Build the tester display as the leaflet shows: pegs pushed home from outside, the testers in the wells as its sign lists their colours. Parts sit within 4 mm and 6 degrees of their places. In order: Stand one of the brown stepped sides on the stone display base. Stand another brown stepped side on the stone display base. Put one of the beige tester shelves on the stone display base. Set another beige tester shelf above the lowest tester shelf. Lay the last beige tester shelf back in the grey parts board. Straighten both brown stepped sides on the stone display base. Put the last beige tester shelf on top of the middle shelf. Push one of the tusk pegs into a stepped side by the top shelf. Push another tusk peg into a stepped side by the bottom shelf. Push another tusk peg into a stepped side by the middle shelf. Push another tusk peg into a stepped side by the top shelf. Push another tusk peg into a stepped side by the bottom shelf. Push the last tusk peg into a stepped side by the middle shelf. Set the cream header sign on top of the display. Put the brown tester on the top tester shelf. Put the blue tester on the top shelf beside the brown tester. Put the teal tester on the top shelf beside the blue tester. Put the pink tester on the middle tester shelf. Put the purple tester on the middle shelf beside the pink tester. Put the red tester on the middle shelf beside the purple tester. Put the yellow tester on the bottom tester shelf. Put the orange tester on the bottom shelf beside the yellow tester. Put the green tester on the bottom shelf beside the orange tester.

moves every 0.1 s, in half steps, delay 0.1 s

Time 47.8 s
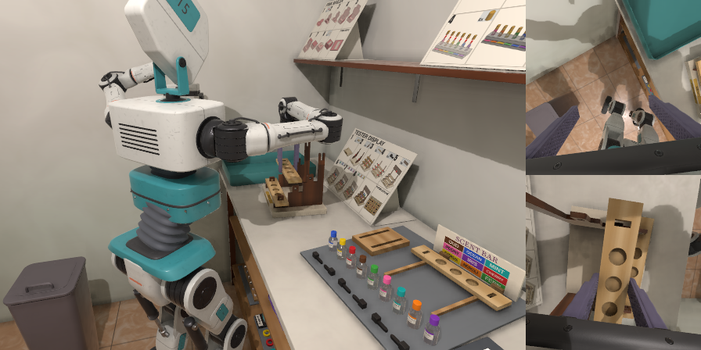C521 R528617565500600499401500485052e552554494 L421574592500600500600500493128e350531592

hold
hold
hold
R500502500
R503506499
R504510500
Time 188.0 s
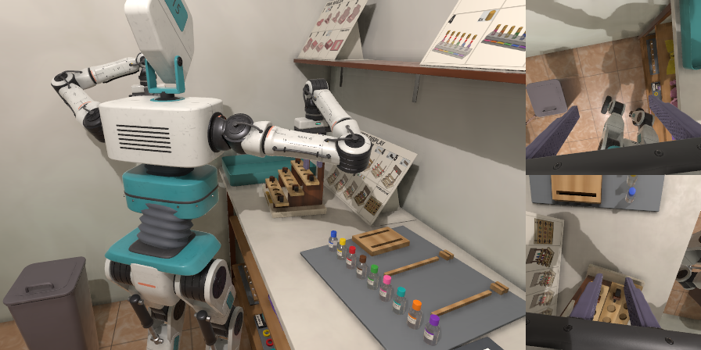C521 R547597516501600506405503468040e559563447 L389574585500600500597500523128e320528563

R547562426490490497500e451514423
R560560432485490494500e462484440
R574554440477488492500e484456466
R587548449469486490500e509434496
R582538463470488488500e521440516
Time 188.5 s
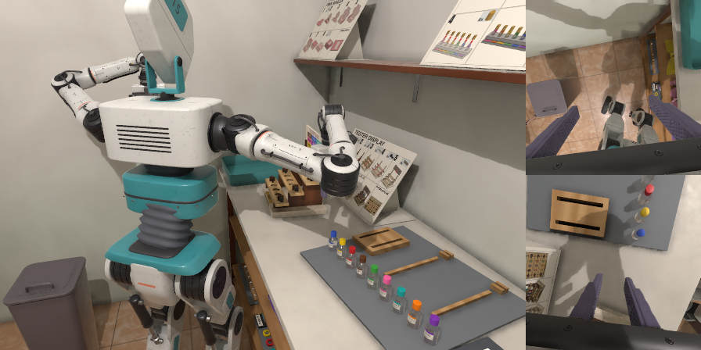C521 R561614497504600495409502459040e548565428 L389574585500600500597500523128e320528563

R568524476476490489500e522458526
R542512489484494491500
R515504497
hold
hold
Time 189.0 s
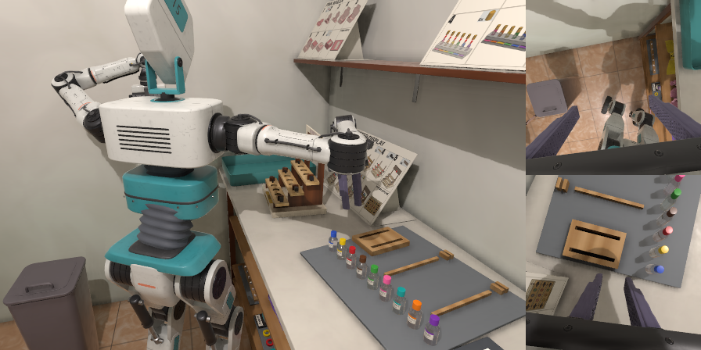C521 R576620490512597477412500452040e552556432 L389574585500600500597500523128e320528563

hold
B500500494
B500500481
R501502498 B500500465
L503500499 B500500451
